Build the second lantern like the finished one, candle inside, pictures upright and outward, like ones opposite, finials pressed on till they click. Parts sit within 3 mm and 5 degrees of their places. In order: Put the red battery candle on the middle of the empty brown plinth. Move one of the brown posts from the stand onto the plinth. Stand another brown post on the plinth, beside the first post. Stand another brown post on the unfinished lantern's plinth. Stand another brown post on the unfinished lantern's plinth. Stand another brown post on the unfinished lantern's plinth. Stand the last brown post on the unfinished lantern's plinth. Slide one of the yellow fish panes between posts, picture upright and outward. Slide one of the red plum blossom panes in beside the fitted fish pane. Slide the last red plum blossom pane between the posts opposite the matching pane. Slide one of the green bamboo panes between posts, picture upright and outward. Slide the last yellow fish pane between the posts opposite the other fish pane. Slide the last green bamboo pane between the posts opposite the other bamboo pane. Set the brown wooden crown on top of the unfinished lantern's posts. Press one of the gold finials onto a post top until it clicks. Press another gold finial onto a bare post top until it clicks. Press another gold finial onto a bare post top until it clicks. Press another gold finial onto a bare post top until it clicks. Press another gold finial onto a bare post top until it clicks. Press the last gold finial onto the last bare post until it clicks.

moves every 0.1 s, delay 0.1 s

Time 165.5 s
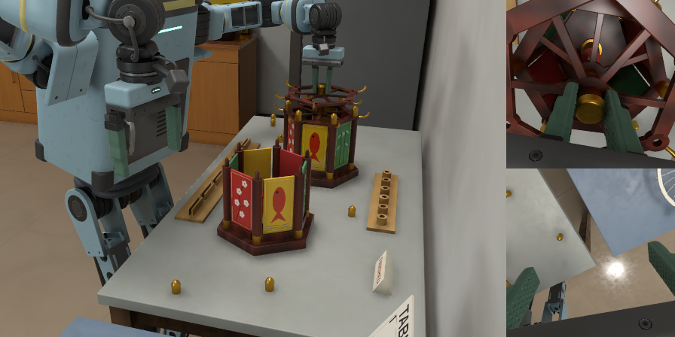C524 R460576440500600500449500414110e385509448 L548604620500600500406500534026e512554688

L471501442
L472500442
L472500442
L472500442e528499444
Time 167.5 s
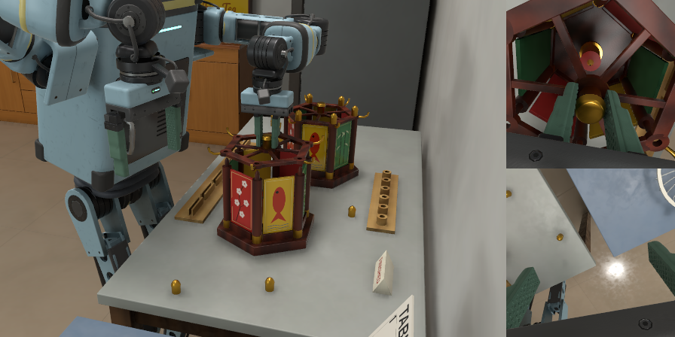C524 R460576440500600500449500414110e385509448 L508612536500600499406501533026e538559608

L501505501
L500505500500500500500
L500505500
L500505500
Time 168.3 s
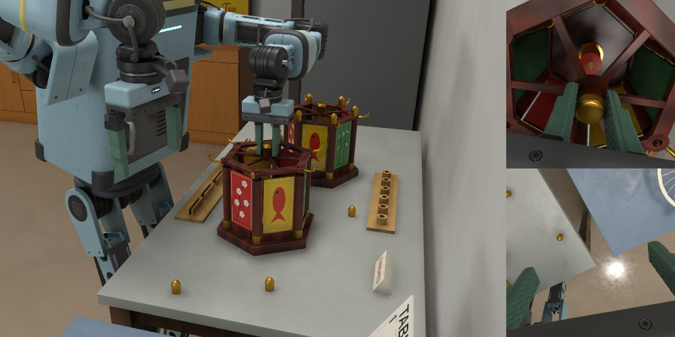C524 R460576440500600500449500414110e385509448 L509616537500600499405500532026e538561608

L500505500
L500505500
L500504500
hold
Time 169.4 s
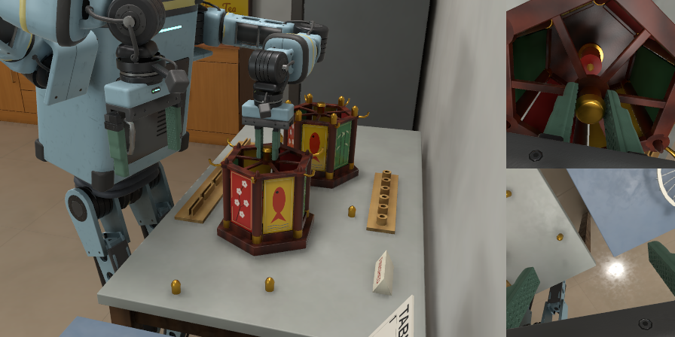C524 R460576440500600500449500414110e385509448 L509618537499600499405500532027e538563608

hold
hold
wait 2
L500486500
L501472501500499500500
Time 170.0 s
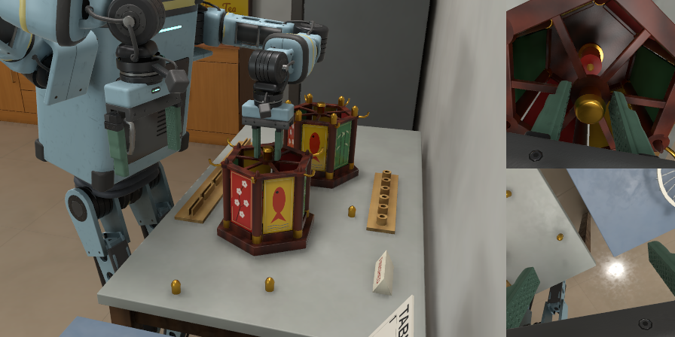C524 R460576440500600500449500414110e385509448 L508618537499600499405499532039e538563608

L503465504501496500500
L507466509503492500500
L518477519504487500500
L529491529505484501500
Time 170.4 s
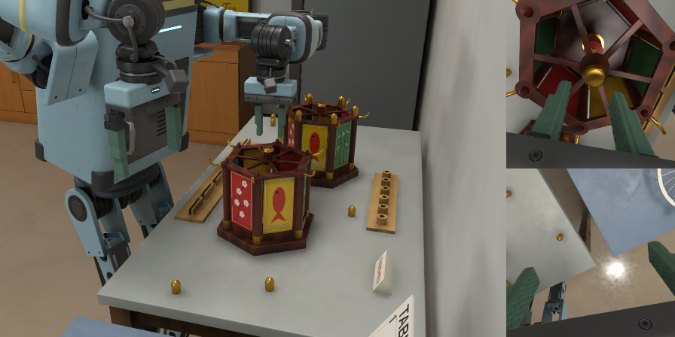C524 R460576440500600500449500414110e385509448 L511603539500600501403499524039e538556609

L537500538506480502500e505497537
L542504543507478502500e503498541
L542505544507477502500e501500540
L540505542507478503500e499501536
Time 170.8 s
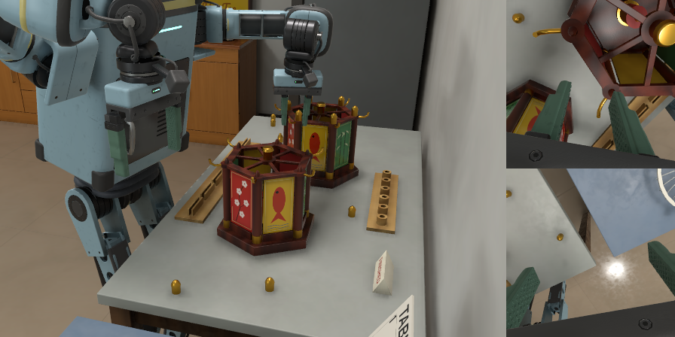C524 R460576440500600500449500414110e385509448 L527604556495599510400496493039e540554624

L534504535506482503500
L525503525504488502500
L513502513502494501500
L504500504
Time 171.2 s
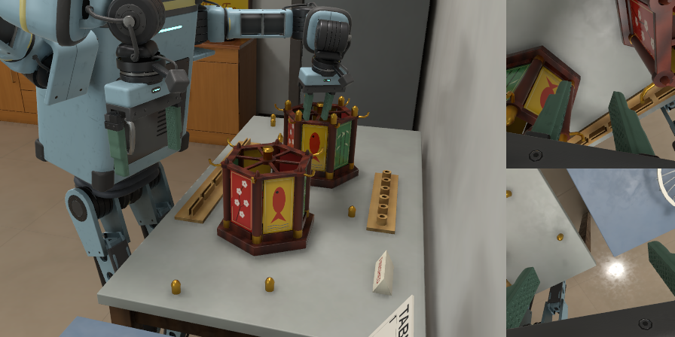C524 R460576440500600500449500414110e385509448 L540605570488598516405493469039e539555638

hold
hold
B500500499
B499497490
B498491473
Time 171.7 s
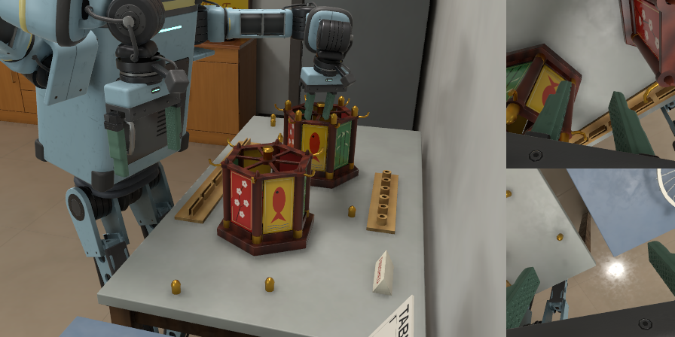C524 R460576440500600500449500414110e385509448 L540605570488598516405493469039e539555638

B497485456
B496481444
B496480439
B496481443
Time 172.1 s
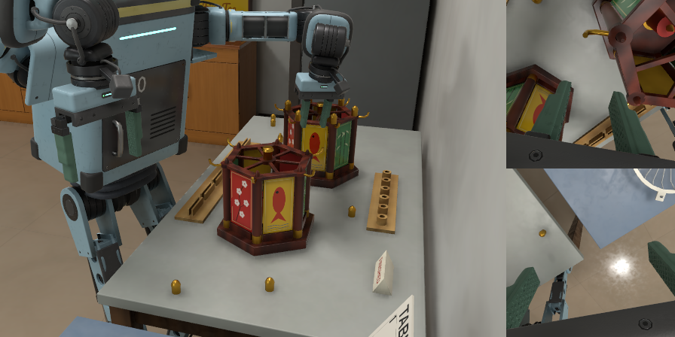C524 R440576432500600500439500421110e366509449 L535605552490598517402493481039e542555620

B497485454
B498490470
B499496488
L502501501
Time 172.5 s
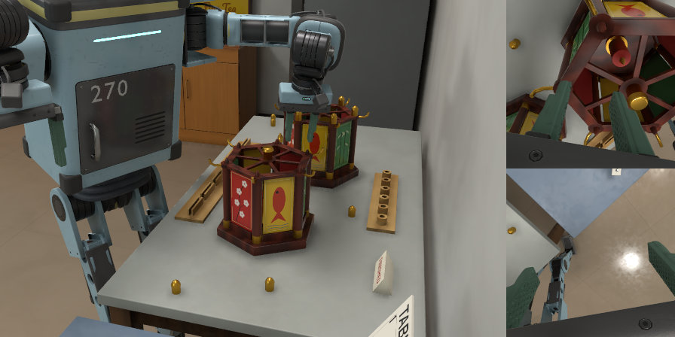C524 R414576425500600500428500431110e344509453 L525605530493598518400493495039e542555596

hold
hold
hold
L502500501500499500496
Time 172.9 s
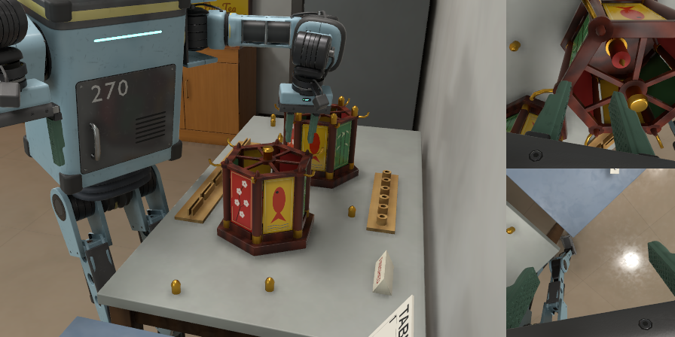C524 R415576426500600500428500430110e344509453 L527605531492598518400493495039e543555597

L515502509501496500500
L531503518502493499500
L544504525504489499500
L550506528505487500500
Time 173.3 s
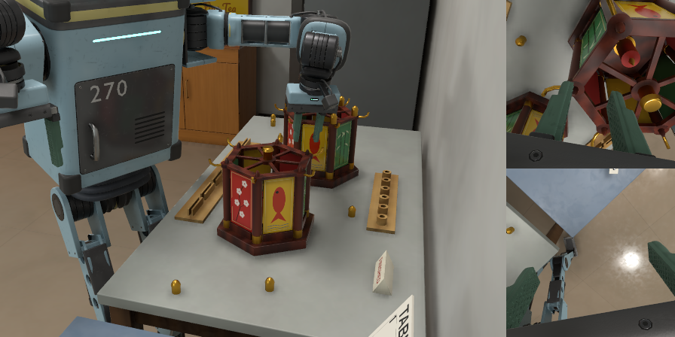C524 R415576426500600500428500430110e344509453 L533606535492598519401494489035e543555601

L551511529505486500500
L548518528504486499500e500503515
L541531524504485499500e500507508
L533543519505485500500e499514500
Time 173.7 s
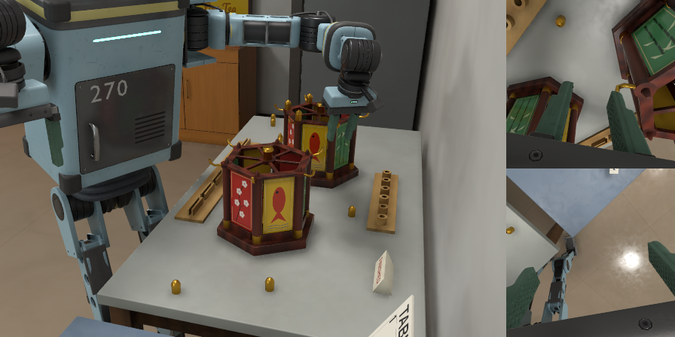C524 R415576426500600500428500430110e344509453 L554611548488596524405495469035e543557609

L522553513505486500500e499520493
L513557506504486500500e498523488
L505561502504486500500e496526483
L501558500504487501500e495526481
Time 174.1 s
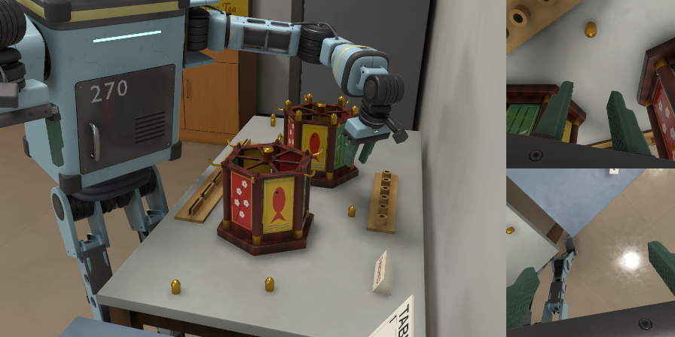C524 R415576426500600500428500430110e344509453 L565633554481594528414498448035e542564607

L499548499503491501500
L499537500502495500500
L500518499500498499500
hold
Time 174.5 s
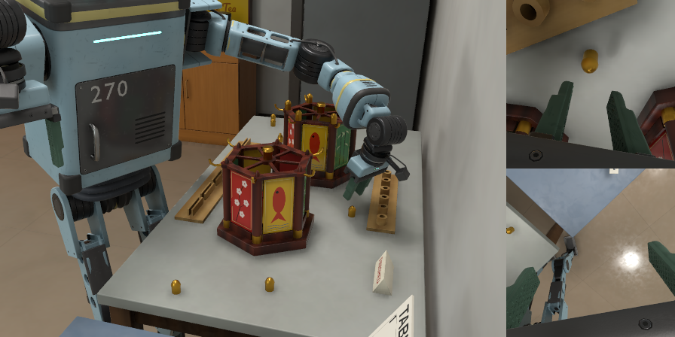C524 R415576426500600500428500430110e344509453 L565654554476593529423500437035e540574599

hold
hold
L500506502
L500513503
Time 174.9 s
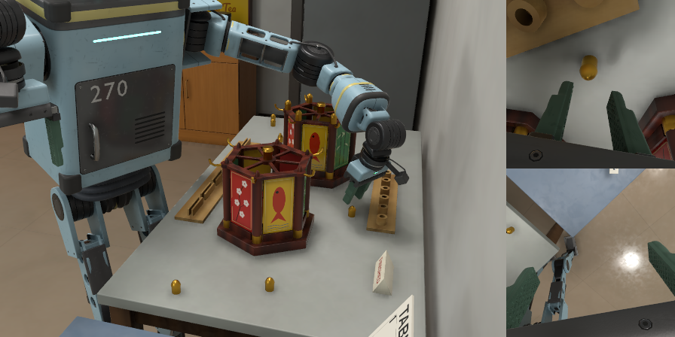C524 R415576426500600500428500430110e344509453 L565655554476593529423500436035e540575599

L500518503
L500519501
L500517500
L500513499
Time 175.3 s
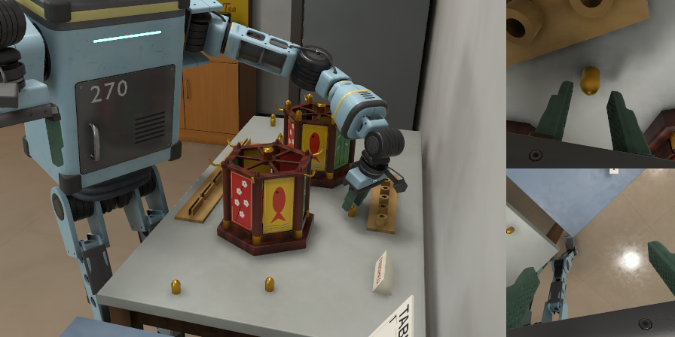C524 R415576426500600500428500430110e344509453 L565662556476593529423500436035e539579598

L500508500
hold
hold
hold
